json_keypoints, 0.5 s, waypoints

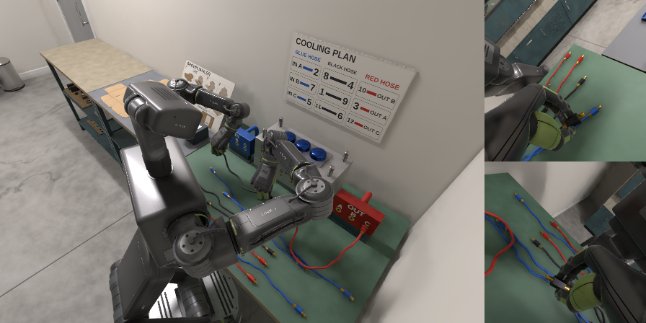R 366 -21 151, 12 0 -99, -83 -55 -10, 9, tips 15 33 124, 24 58 126, 6 56 125, -10 42 57, -22 41 51. L 308 283 153, 14 7 -99, 99 3 14, 9, tips 16 -33 124, 24 -59 125, 7 -56 124, -10 -42 56, -22 -42 51. Base. Camera -1 -513 922, 33 63 -70, 90 -45 2
{"right": {"points": [351.6, -21.3, 269.8, 378.4, -13.1, 152.3, 354.2, -29.1, 149.2], "thumb": [15.0, 32.9, 124.0], "index": [23.9, 58.4, 125.6], "middle": [6.1, 55.9, 125.1], "ring": [-9.7, 41.7, 56.7], "little": [-21.7, 41.1, 51.3]}, "left": {"points": [291.3, 274.9, 271.1, 322.4, 283.3, 154.6, 293.3, 282.6, 150.5], "thumb": [15.5, -33.5, 123.8], "index": [24.2, -59.5, 125.3], "middle": [7.0, -56.4, 124.4], "ring": [-10.0, -42.3, 55.9], "little": [-22.0, -42.2, 50.9]}, "base": [0.0, 0.0, 0.000]}

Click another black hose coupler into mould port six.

{"right": {"points": [374.3, -53.7, 308.5, 397.3, -33.7, 192.0, 385.7, -49.6, 188.7], "thumb": [18.1, 62.9, 112.0], "index": [21.0, 41.4, 119.6], "middle": [5.1, 41.9, 118.0], "ring": [-10.7, 42.6, 55.8], "little": [-21.7, 42.1, 50.3]}, "left": {"points": [298.9, 229.8, 307.0, 338.9, 233.5, 193.5, 319.6, 235.2, 188.5], "thumb": [18.6, -61.3, 112.4], "index": [21.1, -44.1, 119.3], "middle": [5.5, -43.7, 118.1], "ring": [-10.5, -41.8, 56.5], "little": [-21.7, -42.2, 50.8]}}
